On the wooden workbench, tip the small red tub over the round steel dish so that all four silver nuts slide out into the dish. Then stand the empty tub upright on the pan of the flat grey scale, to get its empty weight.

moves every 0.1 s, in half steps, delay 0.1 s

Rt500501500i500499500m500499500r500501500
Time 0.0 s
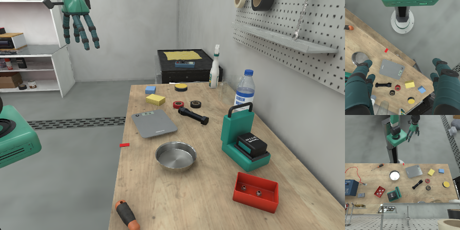C529 R420534443500600500428500569126t518426647i518574647m482574647r482426647e367465389

R513506495501504498500t500504501i500494502m500494502r500506502
R535516489499508497500t500517505i500474506m500474506r500526506
R562528479498516495500t500507502i500490503m500490503r500510503
R583540471498520490500t500518503i500472503m500472503r500528503
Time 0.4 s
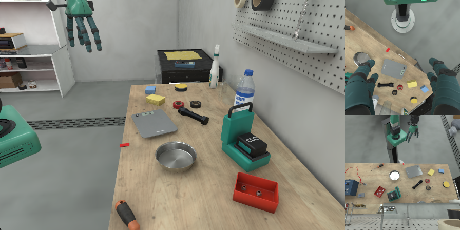C529 R427537440502600499432502573104t518438650i518558651m482558651r482442651e369466391

R595546463497524488500t500498499i500502499m500502499r500498499
R597546459496524489500t500511501i500483500m500483500r500517500
R597546459498524490500t500487496i500521495m500521495r500479495
R597548459499524488500
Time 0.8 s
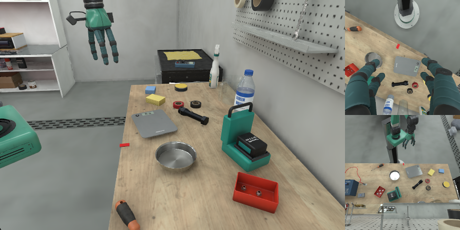C529 R446547432508600497445507583090t518443650i518549651m482549651r482451651e379467395

R595548459499524487500
R593546458499522487500t500494498
R594548456499522488500
R592548455499522488500
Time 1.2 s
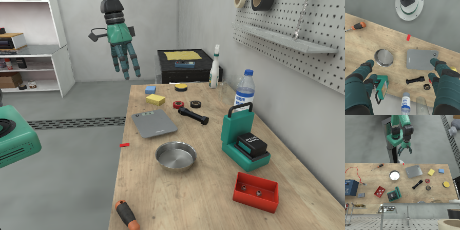C529 R466557423515599494461512591124t518430647i518569647m482569647r482431647e391471397

R590548454499522487500t500501500
R591548453499522487500
R589550452501522487500
R590550450501522487500
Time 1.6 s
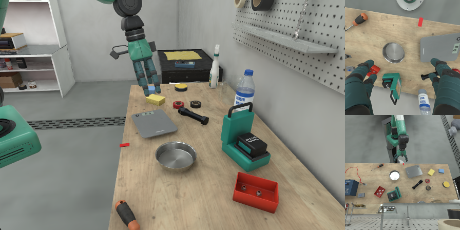C529 R485567413522597491477514596123t518430646i518570647m482570647r482430647e405477398

R588550449502520486500
R586550448502520486500
R586552448502520486500
R584552448501520487500
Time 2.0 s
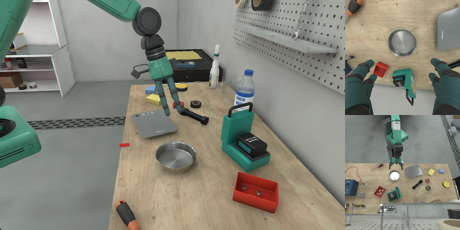C529 R504578402529595489493514599123t518431646i518570647m482570647r482430647e419485395

R582552447502520486500
R582552447502522486500
R582552447503520484500
R581554444503520484500
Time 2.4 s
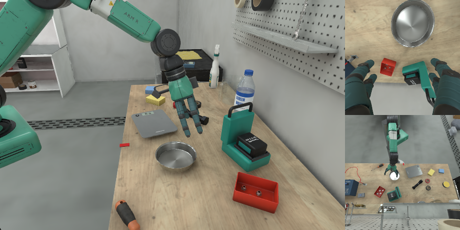C529 R521588391536592485509512599123t518431647i518570647m482570647r482430647e432496392

R578556442503520484500
R578556442505520485500
R578556442505518485500
R579558441504518482500
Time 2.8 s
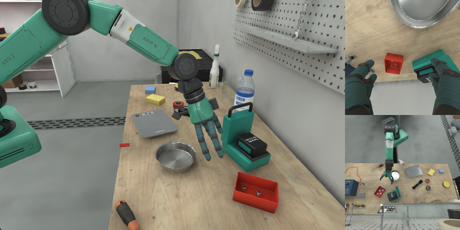C529 R538600378543588482524508597123t518431647i518570647m482570647r482430647e443510387

R573556443504518482500
R568554445503518484500
R556546453504516486500
R540536463503512488500
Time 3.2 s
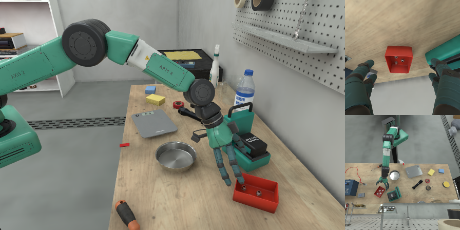C529 R552611367550584479537502593123t518431647i518570647m482570647r482430647e452527382

R524520480501506492500
R510508491500502496500
hold
hold
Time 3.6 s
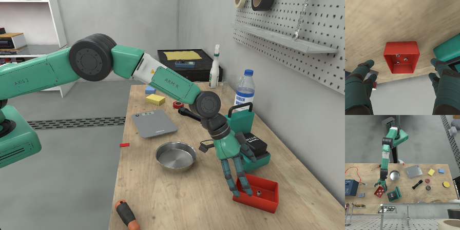C529 R555614364553582478539500592123t518431647i518570647m482570647r482430647e453531380

R500504500t500501500i500499500m500499500r500501500
R511520494t500512500i500489500m500489500r500511500
R523540488
R531550485t500510500i500489500m500489500r500511500
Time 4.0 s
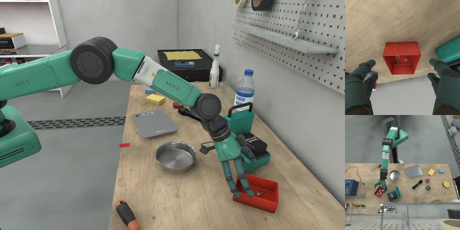C529 R557618363553582478539500592105t518440647i518561647m482561647r482439647e455537380

R532548488t500505499i500490499m500490499r500510499
R524534491t500504500i500489500m500489500r500510500
R516522494t500504500i500489500m500489500r500511500
R508510497t500506500i500495500m500495500r500505500
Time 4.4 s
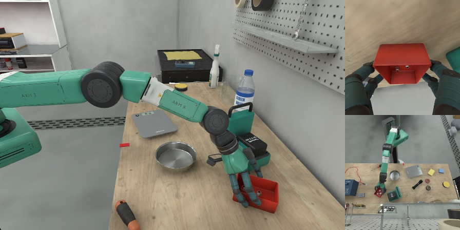C529 R562625361553582478539500592088t518446647i518549647m482550647r482450647e457550378

Rt500508500i500496500m500501500r500499500
Rt500509500i500501500m500501500r500499500
Rt500499500i500494500m500494500r500506500
Rt500505500i500483499m500483499r500516499
Rt500512500i500472497m500473497r500525498
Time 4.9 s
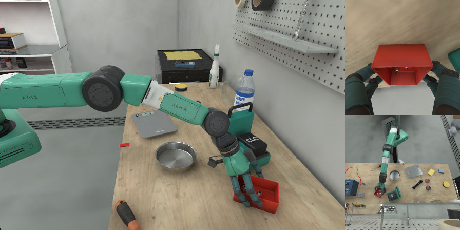C529 R563626361553582478539500592082t518450646i518547647m482548647r482451647e458551378

Rt500515500r500527497
R500496500
R500486500
R497468501499502497500
R490448502499504497500
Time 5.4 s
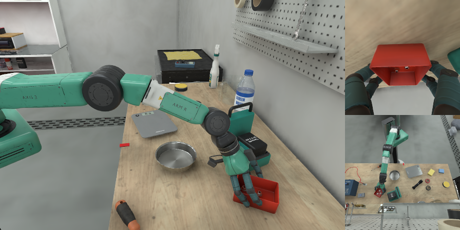C529 R562624361553582477539500592080t518450647i518546646m482546646r482451647e457548378

R475434513501510498500
R457428527500516500500
R440434546499520502500
R430446561501522503500
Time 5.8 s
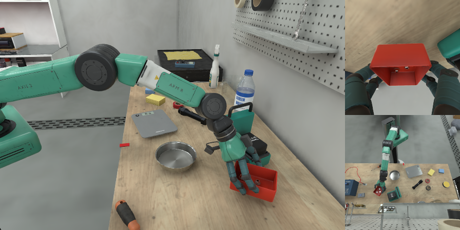C529 R556611364551581473547500588080t518450647i518546646m482546646r482451647e453529383

R425460570503524503500
R422470573504522506500
R418478573505520509500
R416484572507520510500
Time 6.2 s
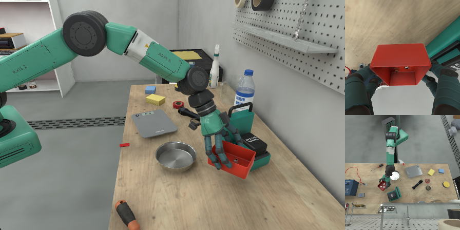C529 R540603378545583467560500580080t518450647i518546646m482546646r482451647e445514393

R413492569509520510500
R412496566512520512500
R410498565515520515500
R411498563516520518500
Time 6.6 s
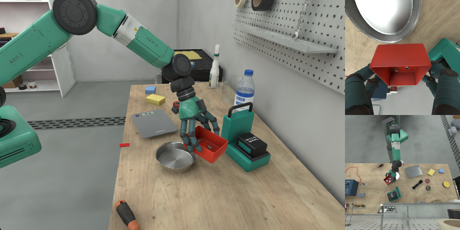C529 R522601393534588467571499571080t518450647i518546646m482546646r482451647e437505401

R414500561520520520500
R420500557523520521500
R434500545526520520500
R457498533523514517500
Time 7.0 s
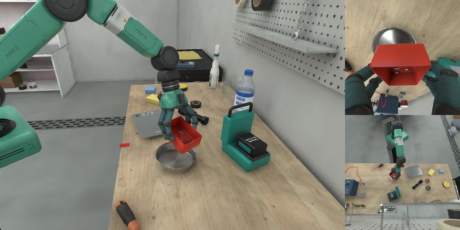C529 R504601405518596477580500560080t518450647i518546646m482546646r482451647e432499403

R476500520517510512500
R491500509508504506500
hold
hold
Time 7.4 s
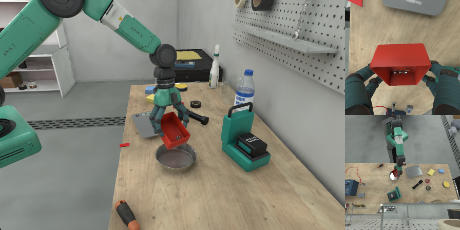C529 R499601409510598485583500555080t518450647i518546646m482546646r482451647e432498402

hold
hold
R498496499507504505500
R497492501515508511500
R499490502524510515500
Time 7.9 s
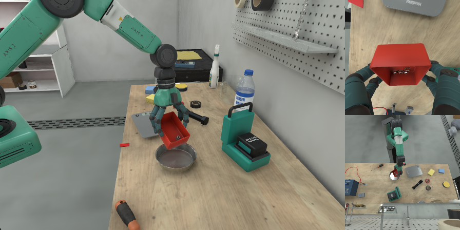C529 R499601409508599488584500554080t518450647i518546646m482546646r482451647e432499401

R501492503529510517500
R504494500533512519500
R508496497533512519500
R509496495533510519500
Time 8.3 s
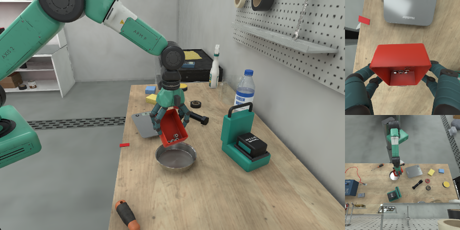C529 R499599410495599509588500547080t518450647i518546646m482546646r482451647e437502394

R508498492536510518500
R508500492537510516500
R509504491535510515500
R509506491535510515500
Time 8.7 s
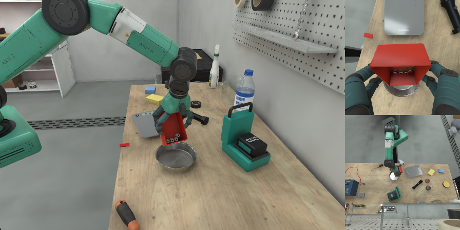C529 R500599410485593534592500540080t518450647i518546646m482546646r482451647e442509385

R509506489537510516500
R508506486537510514500
R508508486536510513500
R506508485536510512500
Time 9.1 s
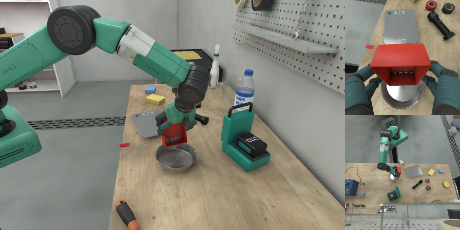C529 R502600408479579558594501534080t518450647i518546646m482546646r482451647e448519376

R506510485538510512500
R505508483537508510500
R506508481535508509500
R505508483534508508500
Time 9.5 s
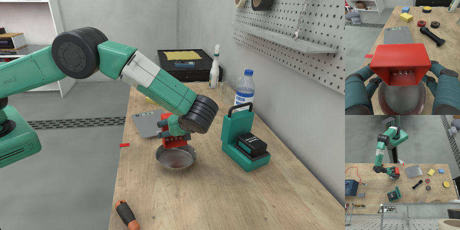C529 R503601405478559577596500528080t518450647i518546646m482546646r482451647e451530367

R505510485532508507500
R505508485530506507500
R503506484528506506500
R503508484526506505500
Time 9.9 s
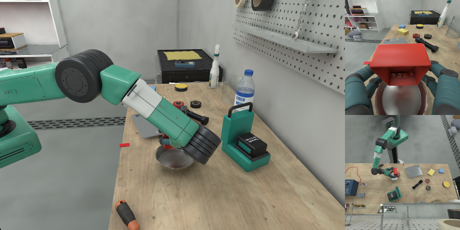C529 R504602402479540589597499523080t518450647i518546646m482546646r482451647e453541361

R502508486524506504500
R502508486524506504500
R502508486523506503500
R500508485523506503500
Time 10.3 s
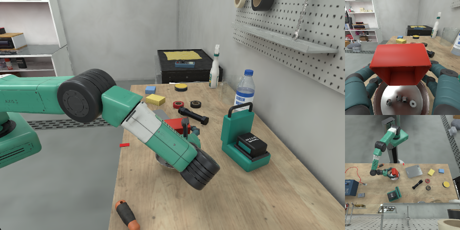C529 R505603399482523596598499518080t518450647i518546646m482546646r482451647e454551356

R500506485523506503500
R501506487521504503500
R501504492517504501500
R500504496
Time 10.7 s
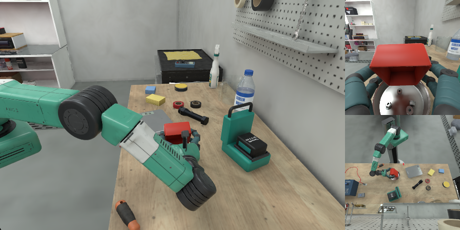C529 R505604396485508599599498515080t518450647i518546646m482546646r482451647e454559354

hold
hold
hold
R505492509494498499500
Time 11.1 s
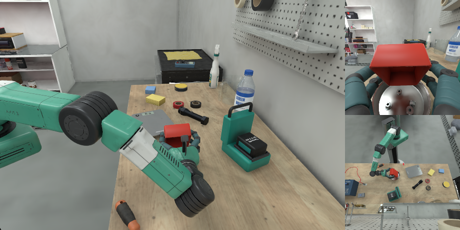C529 R505604396486505599599498514080t518450647i518546646m482546646r482451647e454559353

R507482518483496499500
R510474533473494497500
R510470542467492496500
R510470546462492496500
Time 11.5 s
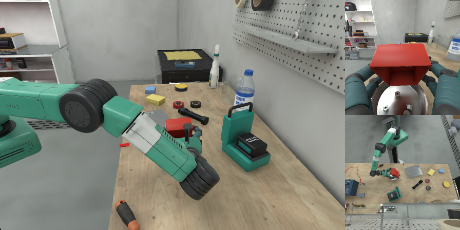C529 R507600402483522596598499518080t518450647i518546646m482546646r482451647e454549358

R508472545462492496500
R506474546463492495500
R503478547461492494500
R502484549461492494500
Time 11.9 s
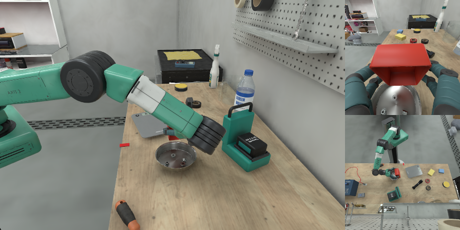C529 R508596411479547585597501524080t518450647i518546646m482546646r482451647e453535368

R498488549463494495500
R498492549463494495500
R496494549461494494500
R493498550462494492500
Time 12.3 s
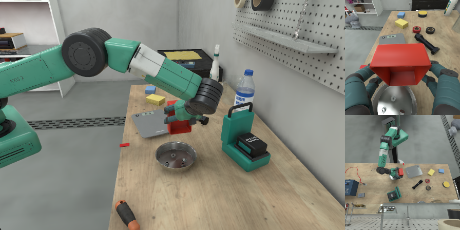C529 R508595421477569568596505527080t518450647i518546646m482546646r482451647e451526380

R490498548462494492500
R488500547462496492500
R487502549463496490500
R485504548463494490500
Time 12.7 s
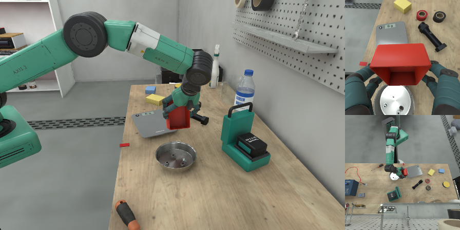C529 R506595430480586546595506529080t518450647i518546646m482546646r482451647e447518393

R482506547463494490500
R479508548463496490500
R479508548464496488500
R475512546464494488500
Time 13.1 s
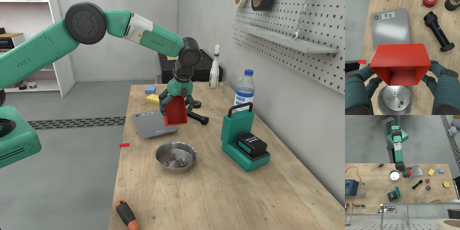C529 R502597439485597521595508531080t518450647i518546646m482546646r482451647e442513406

R475514546464494487500
R472514544463494486500
R470514544463496486500
R468516543465496485500
